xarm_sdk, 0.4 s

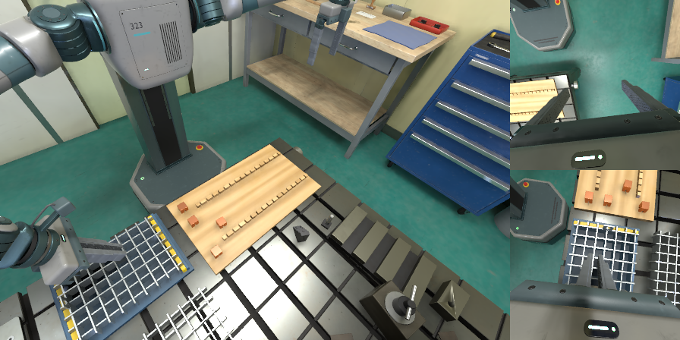R 560 -418 77, 2 42 -91, 100 -3 0, 13. L 480 448 301, 0 0 -100, 0 100 0, 128. Base. Camera 907 -340 662, -42 48 -77, 69 72 8
right.set_servo_cartesian([559.9, -418.4, 77.4, 179.8, -24.6, 88.2])
right.set_gripper_position(84)
left.set_servo_cartesian([479.8, 448.1, 300.6, 180.0, -0.1, -180.0])
left.set_gripper_position(850)
base.move(0.0, 0.0, 0.0)

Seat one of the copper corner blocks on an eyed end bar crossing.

right.set_servo_cartesian([612.4, -348.9, 94.3, 180.4, -15.6, 88.0])
right.set_gripper_position(237)
left.set_servo_cartesian([480.1, 448.2, 300.4, 180.0, -0.1, -180.0])
